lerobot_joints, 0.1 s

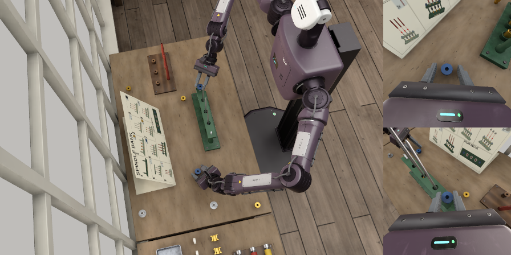R joints 93 71 -120 128 -21 -13 -99, 451 -122 153, 45 54 -71, 77 -64 0, 28. L joints 74 61 -116 82 -11 24 -121, 545 263 22, 35 -62 -70, -87 -50 0, 52. Torso joints 771. Base. Camera 646 771 1744, -6 -39 -92, -98 21 -2
{"right_j1.pos": 92.6, "right_j2.pos": 71.2, "right_j3.pos": -120.3, "right_j4.pos": 127.8, "right_j5.pos": -20.5, "right_j6.pos": -13.2, "right_j7.pos": -99.4, "right_grip.pos": 26, "left_j1.pos": 73.8, "left_j2.pos": 61.2, "left_j3.pos": -116.2, "left_j4.pos": 82.1, "left_j5.pos": -11.2, "left_j6.pos": 24.1, "left_j7.pos": -120.6, "left_grip.pos": 47, "t1.pos": 771.0, "forward.pos": 0.0, "left.pos": 0.0, "turn_left.pos": 0.0}

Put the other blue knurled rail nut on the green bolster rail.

{"right_j1.pos": 92.2, "right_j2.pos": 70.6, "right_j3.pos": -120.3, "right_j4.pos": 127.4, "right_j5.pos": -20.0, "right_j6.pos": -13.4, "right_j7.pos": -99.5, "right_grip.pos": 0, "left_j1.pos": 73.7, "left_j2.pos": 60.7, "left_j3.pos": -116.3, "left_j4.pos": 81.4, "left_j5.pos": -11.4, "left_j6.pos": 24.4, "left_j7.pos": -120.8, "left_grip.pos": 11, "t1.pos": 771.1, "forward.pos": 0.1, "left.pos": 0.0, "turn_left.pos": 0.0}
